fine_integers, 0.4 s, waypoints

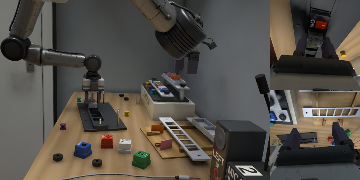R 510 -8 242, 0 0 -100, 0 -100 0, 84. L 216 278 53, 0 0 -100, 100 -6 0, 42. Camera -14 -864 362, 35 91 -21, 94 -34 6
50975,-800,24177,31413,34,27,8426,21620,27803,5307,22905,21492,-11,4172

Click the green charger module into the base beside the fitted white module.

44256,-6919,20109,31275,2389,-880,4876,24719,27516,9048,27159,15775,-11,4172
